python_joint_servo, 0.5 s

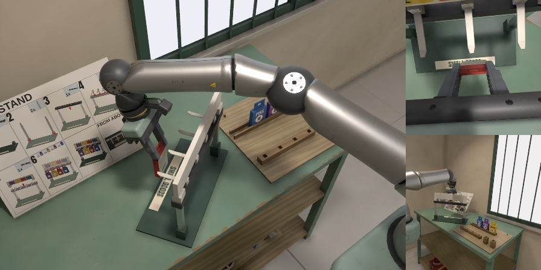R joints -12 75 65 44 124 -103 16, 586 329 211, -27 -19 -94, -58 81 0, 37. Torso joints 581. Camera 25 591 980, 53 -37 -76, -58 -82 0
arm.servo_j([-0.212, 1.304, 1.137, 0.764, 2.162, -1.805, 0.277])
arm.gripper.move(0.037)
torso.move(0.581)

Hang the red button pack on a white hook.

arm.servo_j([-0.127, 1.279, 1.188, 0.937, 2.153, -1.768, 0.359])
arm.gripper.move(0.032)
